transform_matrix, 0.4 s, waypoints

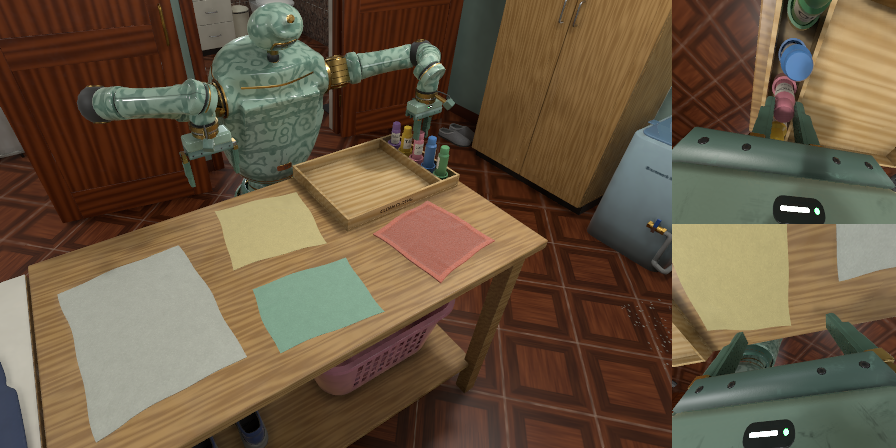R 436 -324 180, -1 0 -100, 0 -100 0, 110. L 479 354 124, 1 1 -100, 1 -100 -1, 25. Base. Camera 1393 -556 795, -65 41 -64, 53 85 0
right matrix: 1.000 0.000 -0.010 0.436 0.001 -1.000 0.003 -0.324 -0.010 -0.003 -1.000 0.180; gripper: 0.110
left matrix: 1.000 0.006 0.005 0.479 0.006 -1.000 0.005 0.354 0.005 -0.005 -1.000 0.124; gripper: 0.025
base: 0.000 0.000 0.000

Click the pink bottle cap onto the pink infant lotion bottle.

right matrix: 1.000 0.000 -0.010 0.436 0.001 -1.000 0.003 -0.325 -0.010 -0.003 -1.000 0.180
left matrix: 1.000 0.005 0.006 0.479 0.005 -1.000 0.005 0.354 0.006 -0.005 -1.000 0.115; gripper: 0.016
